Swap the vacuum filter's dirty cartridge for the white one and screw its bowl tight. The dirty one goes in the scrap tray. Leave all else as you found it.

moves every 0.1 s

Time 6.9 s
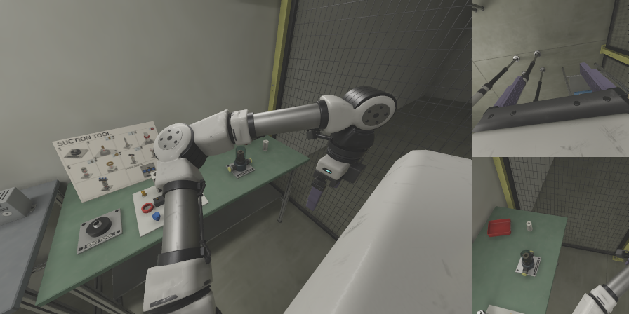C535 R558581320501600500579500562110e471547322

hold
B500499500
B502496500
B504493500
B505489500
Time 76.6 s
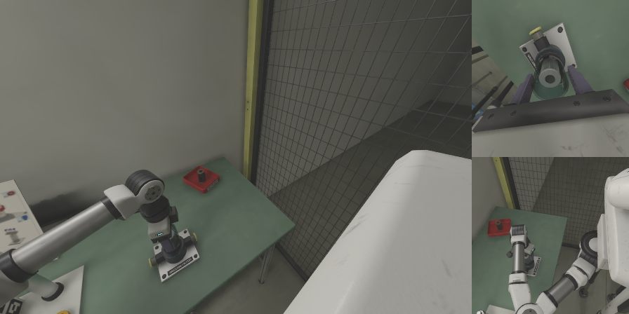C535 R446626315500600500454500589067e399571238

R500500500500444500500
R500500500500444500500
R500500500500444501500
R500500500500444501500
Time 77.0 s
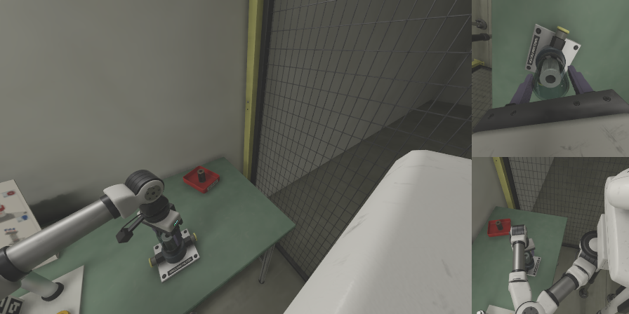C535 R446626315500600500404500527067e400566238

R500500500500444500500
R500499500500444500500
R500499500500444500500e503487499
R500500500500444500500
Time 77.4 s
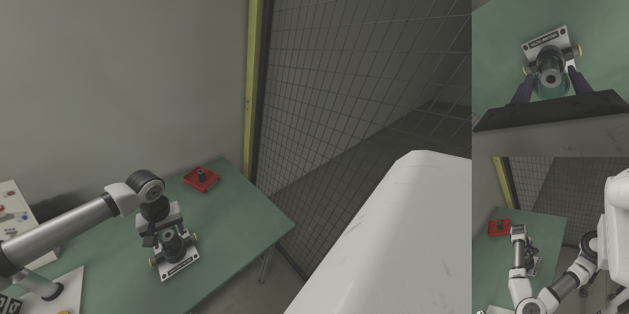C535 R446626315500600500415500447067e402559237

R500501500500448500500
R499500500500467500500
R500500500500488500500
hold
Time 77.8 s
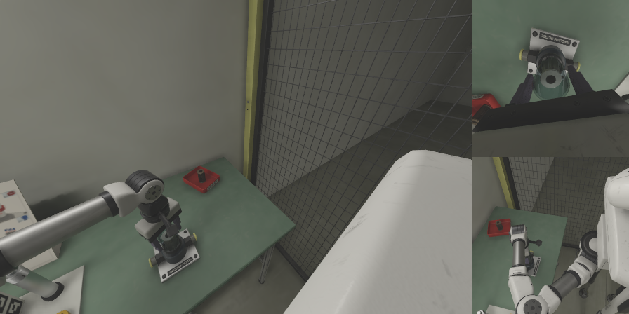C535 R446626315500600500451500413067e403555237

R500500500500500500460
R500500500500500500460
R500500500500500500460
hold
R500500500500501500460
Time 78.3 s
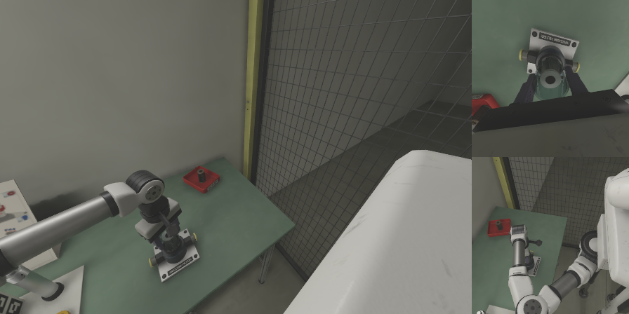C535 R446626315500600500451500413056e403555237

R500500500500501500490
R500500500500504500490
R500500501500523500490
R500500501500543500500
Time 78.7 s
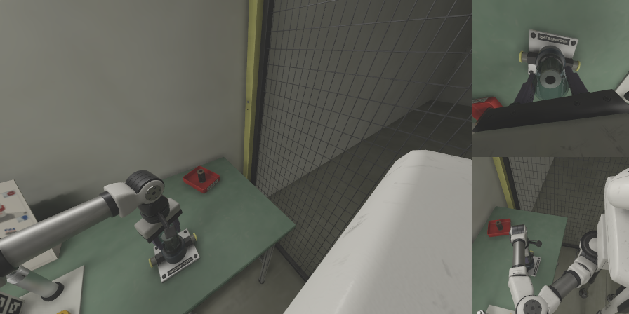C535 R446626315500600500439500421056e402556237

R500500501500554500500
R500500501500556500500
R500500501500556499500e496519502
R501500501500557499500
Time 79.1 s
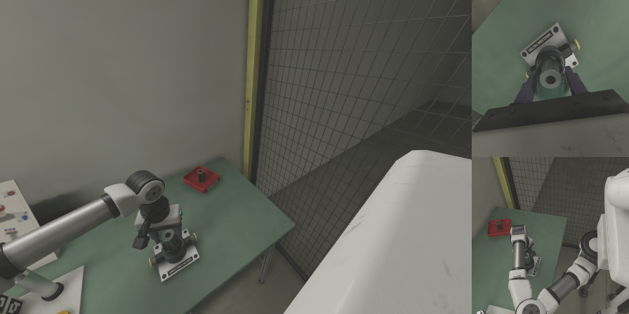C535 R446626315500600500401500488056e401563237

R501500501500557499500
R501500501500556499500
R501500501500556499500
R501500501500557499500
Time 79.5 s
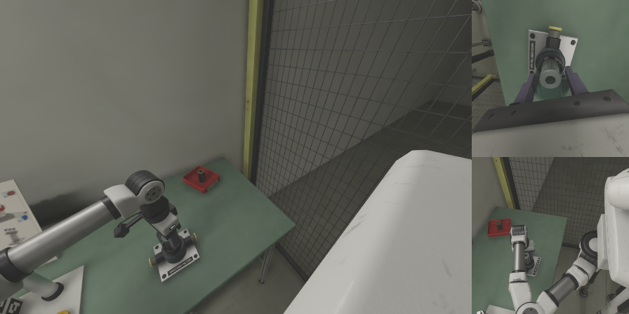C535 R446626315499600500424499565056e400569238

R501500501500557499500
R501500501499556499500
R501500501499556499500
R501500500499557499500
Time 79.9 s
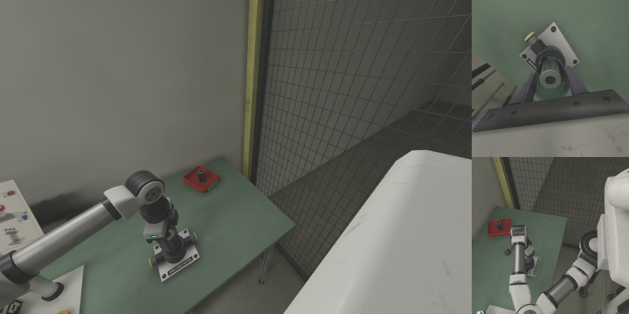C535 R446627315499600501496499600056e399573238

R501500500499557499500
R501500500499557499500e499512503
R501500500499556500500
R501500500499556500500
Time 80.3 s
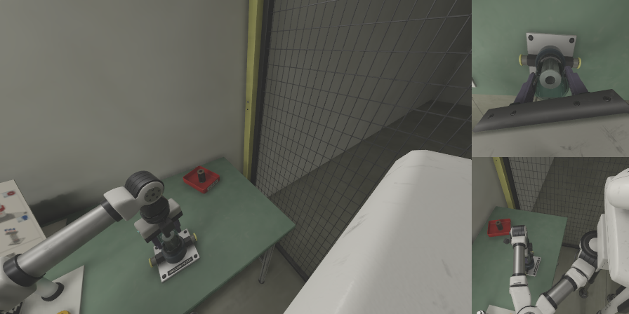C535 R446627315500600501571499571056e399578239

R501500500499556500500
R501499500499556500500e500511506
R501499500499556500500
R501499500499553500510
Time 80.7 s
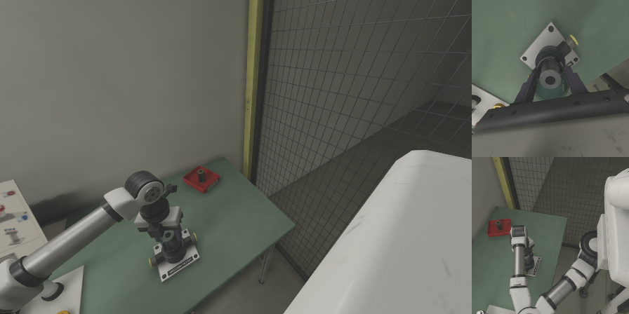C535 R446627315500600501600500496056e399583239

R501499500499534500500
hold
R500499500499502501500
hold
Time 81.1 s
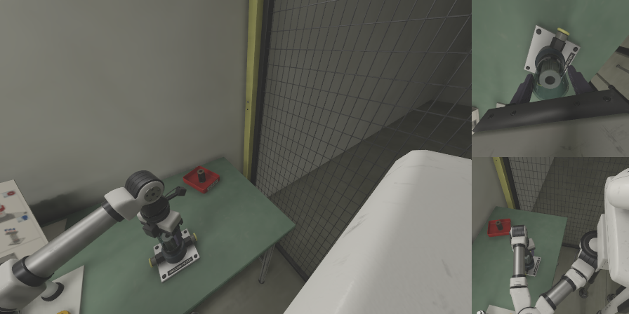C535 R446627315500600500594500467066e399584240

hold
R500500500500496500500
R501500500500477500500
R501500500500456500500
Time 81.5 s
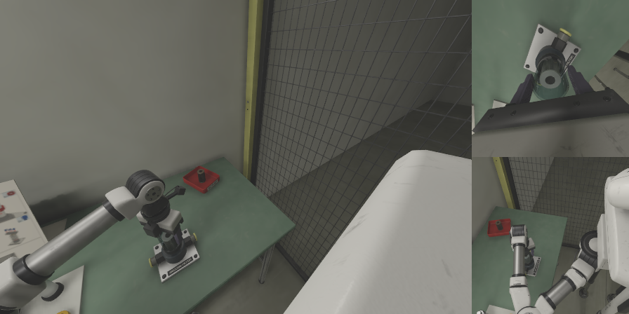C535 R446627315499600500598501480066e399583240

R500500500500446500500
R499500500500444500500
R500500500500444500500
R500500500500444500500
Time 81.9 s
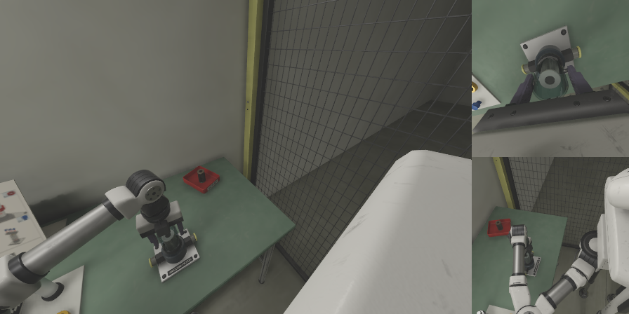C535 R446627315500600500582500557066e399579240

R500500500500444500500e500495498
R500500500500444500500
R500500500500444500500
R500500500500444500500
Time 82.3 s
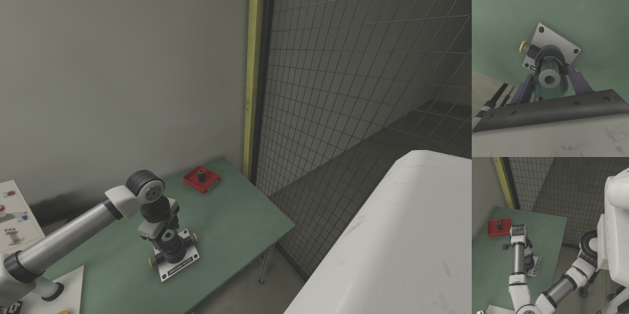C535 R446627315500600500514500599066e399575239

R500500500500444500500
R500500500500444500500
R500500500500444500500
R500500499500445501500
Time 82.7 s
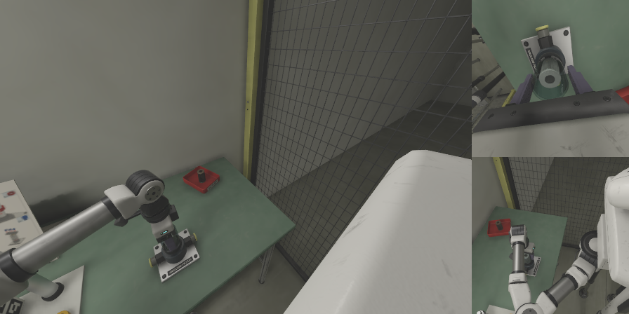C535 R446627315500600500437500577066e399570238

R500500500500445501500e501490498
R500500500500444500500
R500500500500444500500
R500500500500444500500
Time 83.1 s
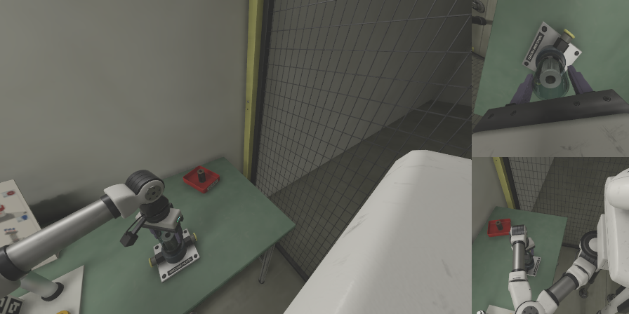C535 R446627315500600500400500507066e400565238

R500500500500444500500
R500500500500444500500
R500500500500444501500e503487500
R500500500500448501500
